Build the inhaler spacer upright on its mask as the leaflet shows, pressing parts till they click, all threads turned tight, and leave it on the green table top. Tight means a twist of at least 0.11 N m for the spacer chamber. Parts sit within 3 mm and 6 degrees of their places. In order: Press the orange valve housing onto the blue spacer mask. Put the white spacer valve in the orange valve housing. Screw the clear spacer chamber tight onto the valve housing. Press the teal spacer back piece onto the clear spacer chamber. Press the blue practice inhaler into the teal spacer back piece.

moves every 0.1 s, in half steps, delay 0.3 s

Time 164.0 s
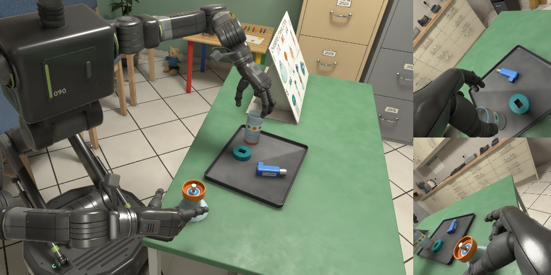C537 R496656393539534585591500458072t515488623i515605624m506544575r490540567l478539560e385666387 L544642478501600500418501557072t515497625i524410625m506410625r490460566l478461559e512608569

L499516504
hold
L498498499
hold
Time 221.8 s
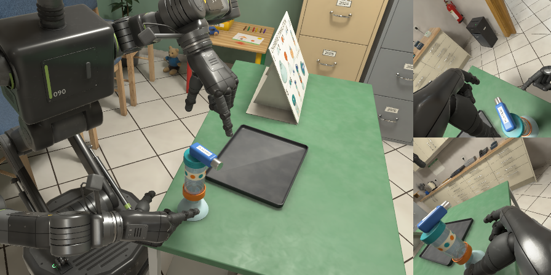C537 R491648384539534585591500458066t515492624i515602625m506543574r490540566l478539560e383661382 L508604403500600500429500571071t515512623i515395624m506457574r490460566l478461560e513574495

hold
hold
hold
hold
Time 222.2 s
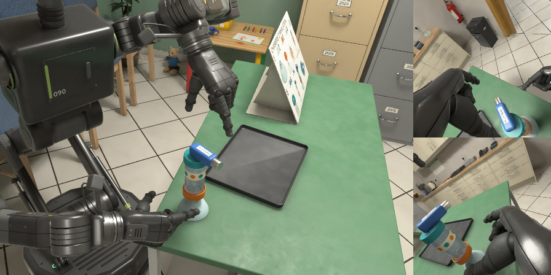C537 R492649384539534585591500458066t515492624i515602625m506543574r490540566l478539560e383661382 L508604403500600500429500571071t515512623i515395624m506457574r490460566l478461560e513574495

hold
hold
hold
hold
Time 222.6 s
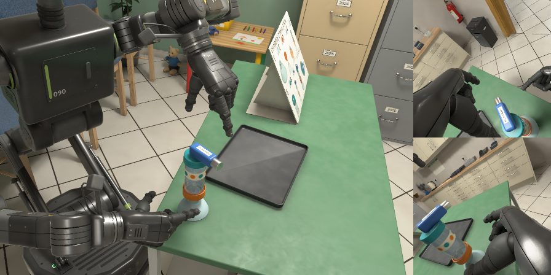C537 R492649384539534585591500458066t515492624i515602625m506543574r490540566l478539560e383661382 L508604403500600500429500571071t515512623i515395624m506457574r490460566l478461560e513574495

hold
hold
hold
hold
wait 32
done
